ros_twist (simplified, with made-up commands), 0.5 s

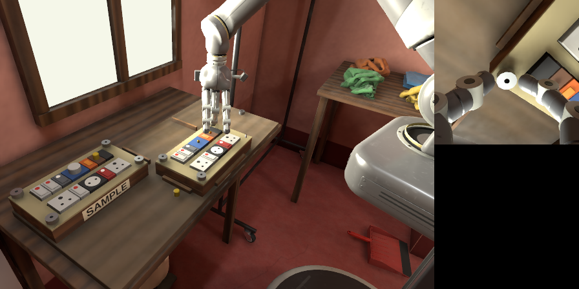R 632 86 93, -8 7 -99, -80 59 10, 27, tips 0 -26 176, 30 124 157, 0 24 178, -30 125 157. Camera 4 662 566, 59 -57 -57, -66 -75 7

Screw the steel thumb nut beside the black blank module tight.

twist: {linear: {x: -0.001, y: 0.001, z: 0.001}, angular: {x: 0.00, y: 0.00, z: 0.00}}
gripper: {position: 0.019}
thumb: {thumb_x: 0.000, thumb_y: 0.008, thumb_z: 0.000}
index: {index_x: 0.000, index_y: 0.000, index_z: 0.000}
middle: {middle_x: 0.000, middle_y: -0.009, middle_z: 0.000}
ring: {ring_x: 0.000, ring_y: 0.000, ring_z: 0.000}
